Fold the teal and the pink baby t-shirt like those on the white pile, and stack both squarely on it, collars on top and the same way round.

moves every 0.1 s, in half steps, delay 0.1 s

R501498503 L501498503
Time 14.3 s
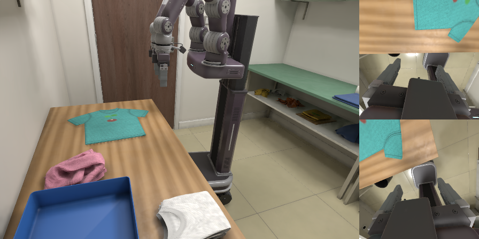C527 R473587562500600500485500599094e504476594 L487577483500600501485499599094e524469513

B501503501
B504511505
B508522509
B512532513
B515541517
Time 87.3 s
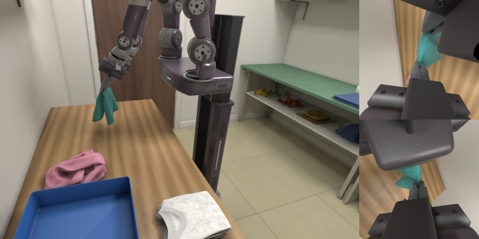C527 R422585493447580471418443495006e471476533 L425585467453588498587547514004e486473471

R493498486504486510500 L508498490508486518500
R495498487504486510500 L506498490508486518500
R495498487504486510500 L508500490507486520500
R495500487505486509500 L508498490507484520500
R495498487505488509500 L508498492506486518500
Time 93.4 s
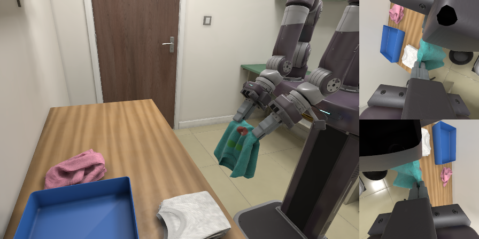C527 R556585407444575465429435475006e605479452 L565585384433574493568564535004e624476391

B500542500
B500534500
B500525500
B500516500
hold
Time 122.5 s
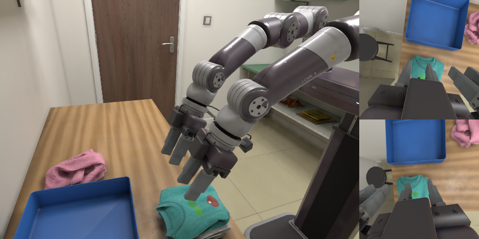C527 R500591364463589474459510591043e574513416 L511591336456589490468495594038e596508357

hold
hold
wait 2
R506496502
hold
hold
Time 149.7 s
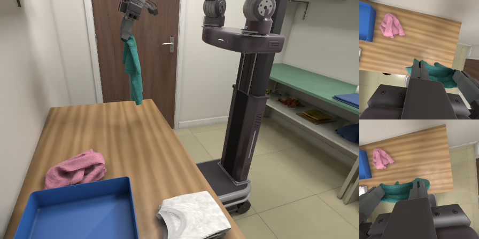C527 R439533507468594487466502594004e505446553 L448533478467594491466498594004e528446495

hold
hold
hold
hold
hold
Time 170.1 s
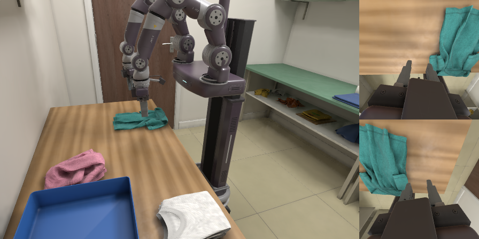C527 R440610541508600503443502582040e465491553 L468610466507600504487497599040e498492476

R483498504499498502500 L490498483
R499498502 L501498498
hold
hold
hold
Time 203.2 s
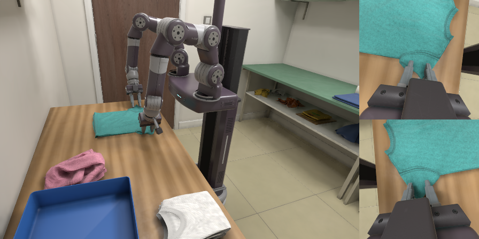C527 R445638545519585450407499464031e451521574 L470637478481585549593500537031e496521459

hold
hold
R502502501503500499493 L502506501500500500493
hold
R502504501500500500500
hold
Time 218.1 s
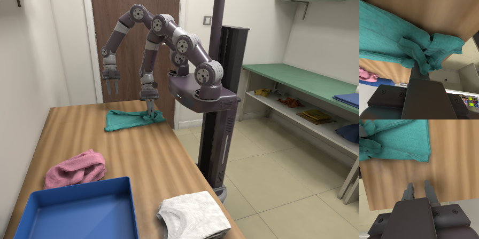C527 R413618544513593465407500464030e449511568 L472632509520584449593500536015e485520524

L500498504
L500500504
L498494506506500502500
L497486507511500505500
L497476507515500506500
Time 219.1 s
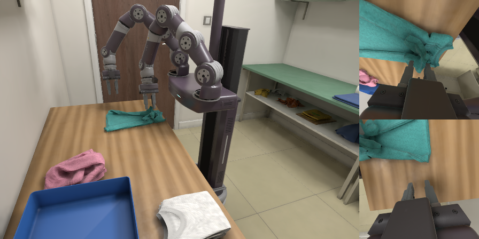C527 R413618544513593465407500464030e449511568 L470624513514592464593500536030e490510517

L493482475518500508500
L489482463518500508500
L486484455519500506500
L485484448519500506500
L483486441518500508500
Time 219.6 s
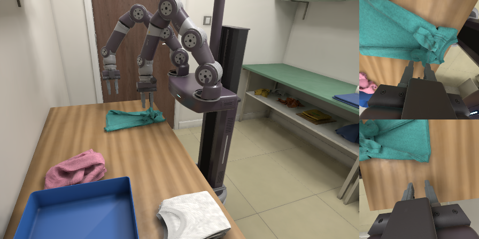C527 R413618544513593465407500464030e449511568 L467619505508598480593500536030e494502505

L484488439517500507500
L483492441517500507500
L483494443517500507500
L484496446517500507500
L483496447517500507500
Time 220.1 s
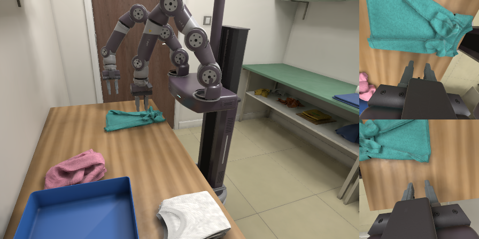C527 R413618544513593465407500464030e449511568 L462617489501600498593500536030e495499489

L482498449515500506500
L484500450513502505500
L485500448515502506500
L483500447515500506500
L481500447514500508500
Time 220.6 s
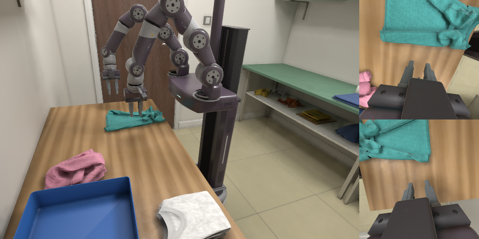C527 R413618544513593465407500464030e449511568 L457617477496599512593500536030e494500476

L483500447515500506500
L483500447515500506500
L480502448513500505500
L479504446513500505500
L479504446515500506500
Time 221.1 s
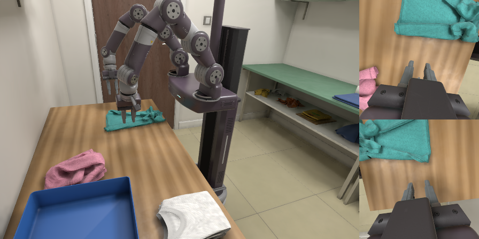C527 R413618543513593465407500464030e449511568 L451617461489596528593500536030e492505463

L486502462511500505500
hold
hold
hold
L502498501
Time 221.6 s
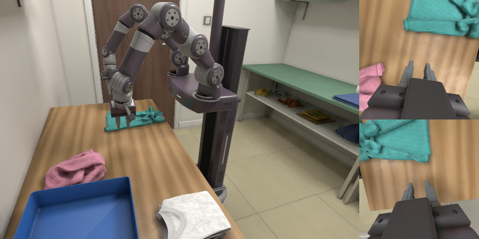C527 R413618543513593465407500464030e449511568 L448618453486593535593500536030e491509456

hold
R502498496500504500500
R504498491501516498500
R504498484504526495500
R506498481506530496500
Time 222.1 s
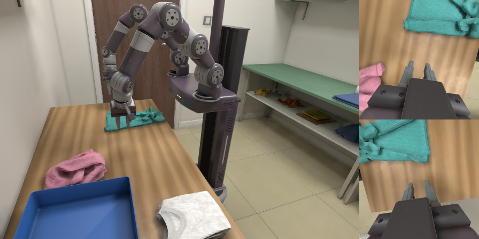C527 R413618542512593465405501469030e449510568 L448618453486593535593500536030e491509456

R506500481506532496503
R505500483504532495500
R505500483503530497500
R505500483503530497500
R504500484504530495504
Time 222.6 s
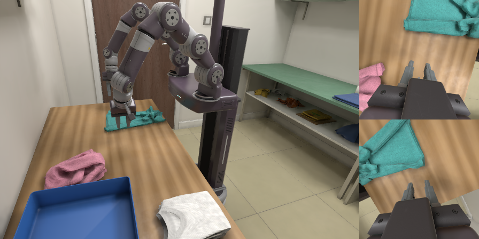C527 R414618537506594467400506498030e452509564 L448618453486593535593500536030e491509456

R504500484504530495500
R504500484506532496500
R504500484506532496500
R504500484503530497500
R505502487504530495500
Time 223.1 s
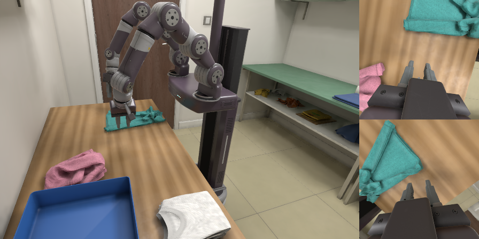C527 R415619533501596471404509528034e454507561 L448618453486593535593500536030e491509456

R505502489504530495503
R505502487506530496500
R505502487506530496500
R505504489504530495500
R504504491503532497500
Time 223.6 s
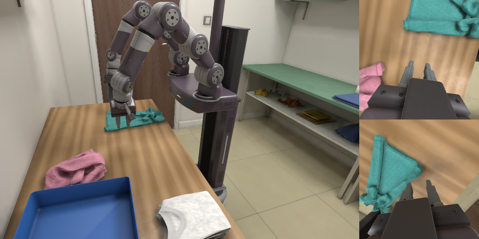C527 R416620529497597476417511555037e455507557 L448618453486593535593500536030e491509456

R504504491505532498500
R504504491506530496500
R506504490504530495500
R504502491504532495503
R503504493504532495500
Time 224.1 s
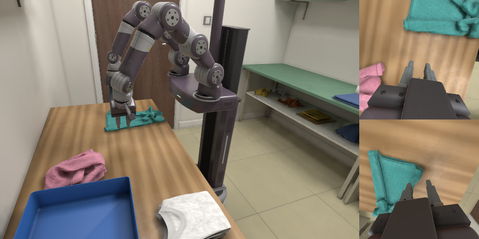C527 R416621526494598482437510577037e456507553 L448618452486593535593500536030e491509456

R505504493506532496500
R505504493506530496500
R505504493503530497500
R504506495503532497500
R504508495505532498500
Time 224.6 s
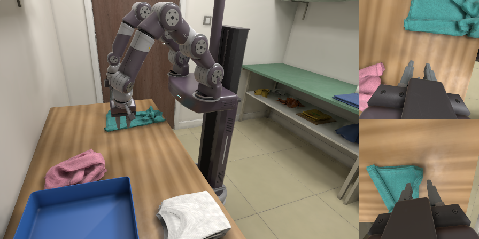C527 R417623524493599488463509592040e456508549 L448618452486593535593500536030e491509456

R504510495505532498500
R504512495503532497500
R503514497503532497500
R503514497504532495500
R503514497505532498500
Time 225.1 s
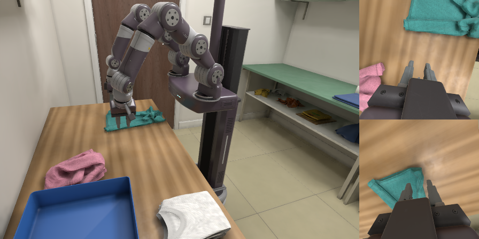C527 R418626522493600494489506599040e455511545 L448618452486593535593500536030e491509456

R505514498505528498500
R503508499503516499500
hold
hold
hold
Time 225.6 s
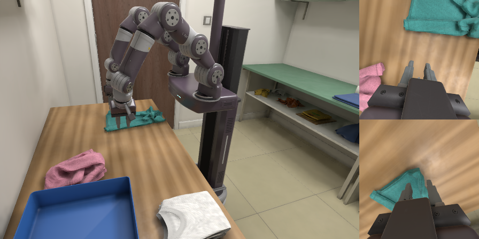C527 R418629521495600499512502599040e454514542 L448618452486593535593500536030e491509456

hold
R500512500
R498526499
R498530499
R498526499
R500518500
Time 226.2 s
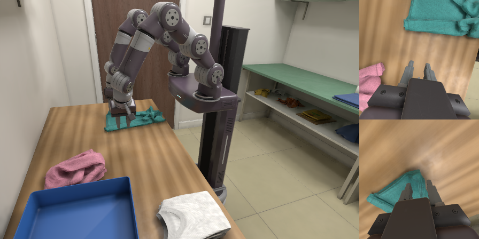C527 R418634521495600499512502599040e452517541 L448618452486593535593500536030e491509456

R500510500498500499492
R500506500
R500502500499500502489
R501498498
R502498496500500500490
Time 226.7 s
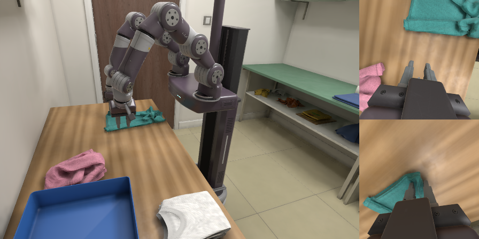C527 R417637521495600498512502599024e450520540 L448618452486593535593500536030e491509456

R500498496500500500492
R501498498500500500493
R503498499500500500492
R503500499500500500486
hold
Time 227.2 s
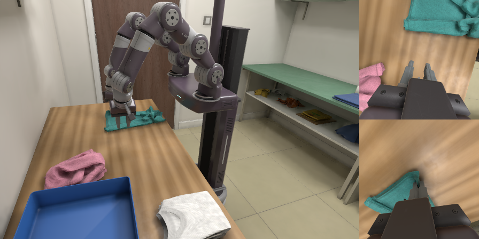C527 R417637520495600498512502599006e451520540 L448618452486593535593500536030e491509456

hold
hold
hold
R502486494504494502500
R503474488507488503500
R504470484508486506500
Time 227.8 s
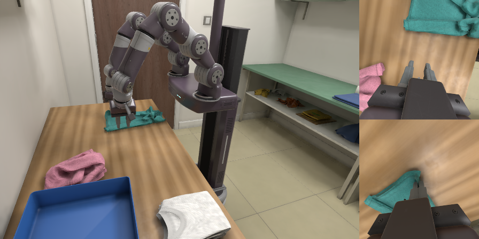C527 R418636518494600500509500600003e451520539 L448618453487593535593500536030e491509456

R504476484508484506500
R504482484509484504500
R504488484509486504500
R505494483511484505500
R504498480513482505500
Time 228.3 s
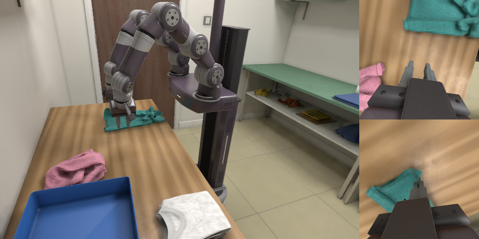C527 R419631514490599508494492599003e456517535 L448618452486593535593500536030e491509456

R506500481513482505500
R506500481513482505500
R506502481513482505500
R505502483513484505500
R504504486513486505500
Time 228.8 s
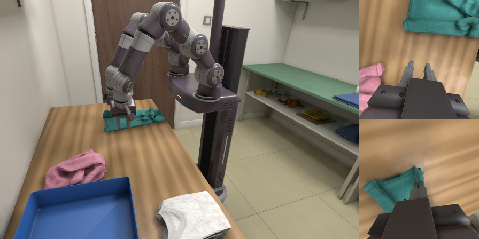C527 R420631508483597518478478595003e459520528 L448618452486593535593500536030e491509456

R504504486513490505500
R505506489515492506500
R502508490515492506500
R503510493515492506500
R503508493514492508500
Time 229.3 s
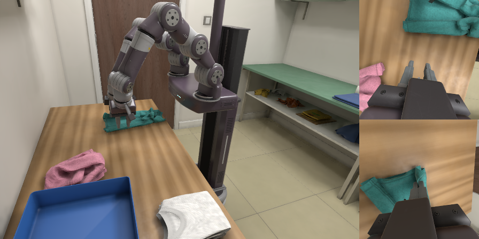C527 R420633504476593529471465589003e462525522 L448618452486593535593500536030e491509456

R502504496
R502502501
R501500503500500500500
R501498503
hold
R502498501500500500510
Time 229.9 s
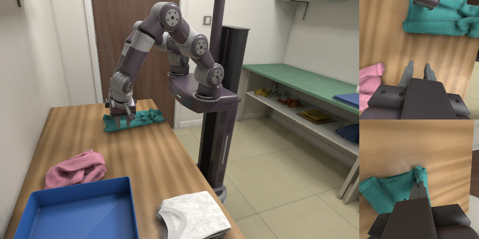C527 R421635503472590533470459586003e463528518 L448618452486593535593500536030e491509456

R503498497498500499500 L501498503499492497500
R506498492496498498513 L501498503499482493500
R506498490496498498500 L501498503499478491500
R506498492496500498500 L501498503499478491500
R505494493492500494500 L499498502498476490500
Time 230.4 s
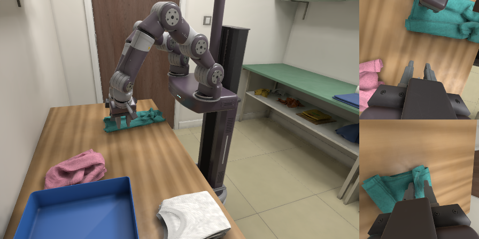C527 R422635502473591531469461587026e464528518 L448618452487593533589496546030e491509457

R504486495488500493503 L498498504496472490500
R505476498486500492500 L498498506496468490500
R505470498487500490500 L496496505496468488500
R504468500487500490500 L496498505496468488500
R506472502489500491500 L494498504496468490500
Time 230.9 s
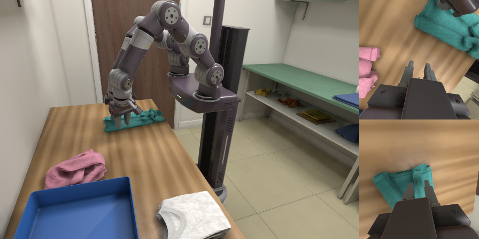C527 R423630500479595522467472590029e463523522 L447618453489596527572489568030e491508459

R507476505490500494500 L493498506495468491500
R507482509492500494500 L492498508496470494500
R506484516494500493500 L494500508495470496500
R507484520496500494500 L492500510494470498500
R509484525496500494500 L491502511494470498500
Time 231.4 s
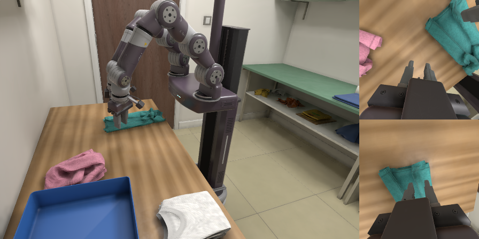C527 R424624501485598513465483592029e464516528 L445618454489597520548487587030e490507462

R510484532496500494500 L490502513497470497500
R512486540494500493500 L488502514497470497500
R512488544494500493500 L488502514494470498500
R512488548496500494500 L487504516494470498500
R513488553496500494500 L486504518494470498500
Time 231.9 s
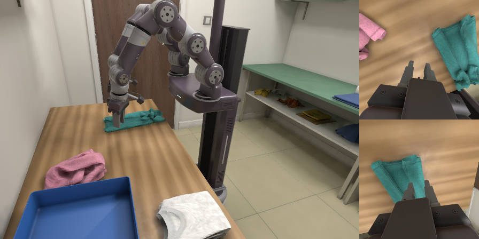C527 R426621510491599508464489593029e464510536 L442619457488598513521490597030e488507466

R515488558496500494500 L484504517494470498500
R515490563496500494500 L483506519497470497500
R515492567496500494500 L483506521497470497500
R516494570496500494500 L483506521494470498500
R517494574494500493500e495478543 L482506523494470498500e493506512
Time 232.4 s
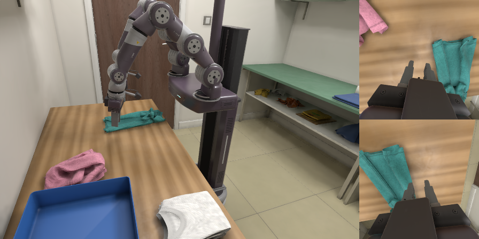C527 R430618526496600503464495593029e465503546 L437621462489599505492494599030e484509471

R517496574496500494500e494488524 L482506523496470498500e482510518
R512498548e497492527 L489504515498480499500
R506498518e502500512 L498502506
R504498502500500500500e499504502 L503500499500500500500
R501498498e498502499
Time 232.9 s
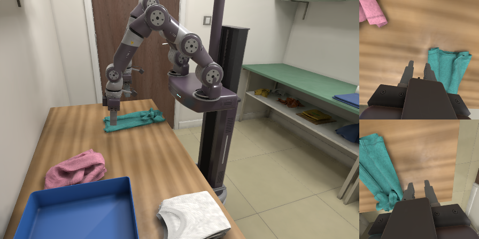C527 R433618541500600500464500593029e464500555 L433623466490600500472497596030e481511475

Re496502498
hold
hold
L490506518500494500500
L481514535500486500500
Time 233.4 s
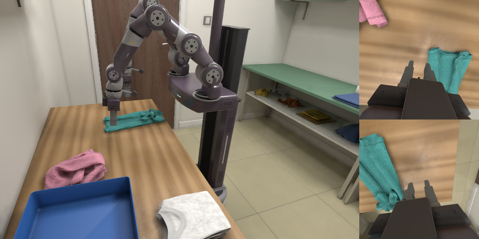C527 R433618540500600500464500593029e464500555 L433623466490600500472498596030e481511475

L479518541500484500500
L479518539500486500500
L484518534500486500500
L486518529500486500500
L491518522500486500500
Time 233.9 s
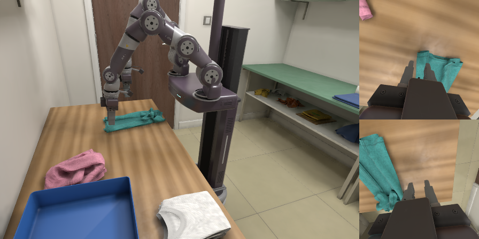C527 R433618540500600500464500593029e464500555 L428628475491600498460498591030e476516481

L494518515500486500500
L495520511499492502500
L499522508
L500522506500500500500
L500520504
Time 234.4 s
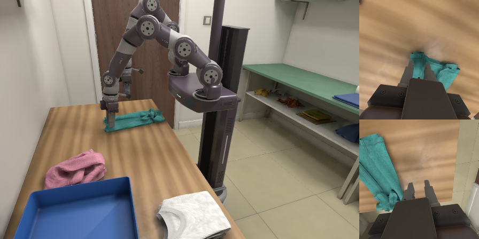C527 R433618540500600500464500593029e464500555 L425634479492600497451499587030e472521484

L500516504
L500512504499500502493
L500506504
L500500504500500500490
L500498504500500500490
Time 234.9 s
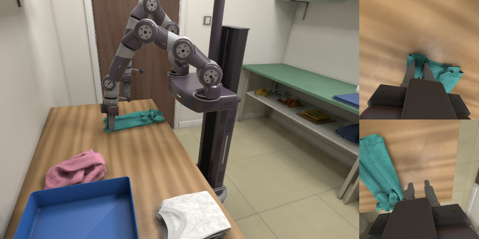C527 R433618540500600500464500593029e464500555 L425638481492600496451499587023e470524485

L500500504500500500497
L500500504
L500498504502500501495
L500498506502500501495
L500498506
